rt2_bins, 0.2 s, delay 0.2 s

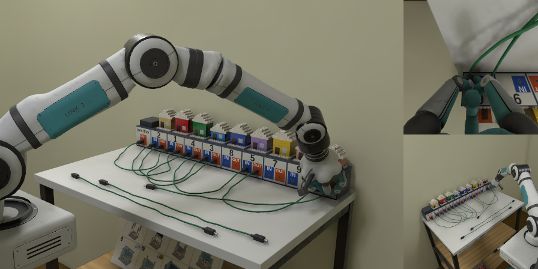R 774 -365 31, 57 0 -82, 66 59 46, 16, tips 0 13 126, -14 8 107, 9 5 142, 16 -19 81, -9 -8 143. Base. Camera -357 -831 504, 76 60 -27, 62 -78 2

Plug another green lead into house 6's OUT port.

0 128 128 128 128 128 128 217 128 128 128 128 128 128 128 128 128 128 128 128 128 128 128 128 128 128
